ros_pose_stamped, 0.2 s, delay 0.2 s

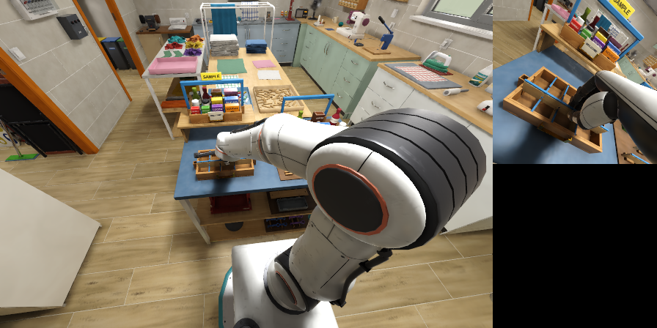R 559 183 84, 10 2 -99, 100 -1 10, 0, tips 21 57 176, 32 77 178, 9 77 177, -15 61 80, -31 60 73. Base. Camera 18 148 686, 64 -7 -76, -11 -99 0
pose: {position: {x: 0.5588, y: 0.1828, z: 0.0841}, orientation: {x: 0.709, y: 0.704, z: 0.042, w: 0.028}}
gripper: {position: 0.0000}
thumb: {thumb_x: 0.0205, thumb_y: 0.0575, thumb_z: 0.1759}
index: {index_x: 0.0324, index_y: 0.0769, index_z: 0.1781}
middle: {middle_x: 0.0090, middle_y: 0.0773, middle_z: 0.1771}
ring: {ring_x: -0.0147, ring_y: 0.0613, ring_z: 0.0796}
little: {little_x: -0.0313, little_y: 0.0598, little_z: 0.0726}
base: {forward: 0.0000, left: 0.0000, turn_left: 0.000}

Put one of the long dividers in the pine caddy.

pose: {position: {x: 0.5588, y: 0.1836, z: 0.0647}, orientation: {x: 0.708, y: 0.704, z: 0.042, w: 0.028}}
thumb: {thumb_x: 0.0248, thumb_y: 0.0946, thumb_z: 0.1588}
index: {index_x: 0.0286, index_y: 0.0561, index_z: 0.1690}
middle: {middle_x: 0.0073, middle_y: 0.0584, middle_z: 0.1671}
ring: {ring_x: -0.0151, ring_y: 0.0618, ring_z: 0.0792}
little: {little_x: -0.0306, little_y: 0.0598, little_z: 0.0726}
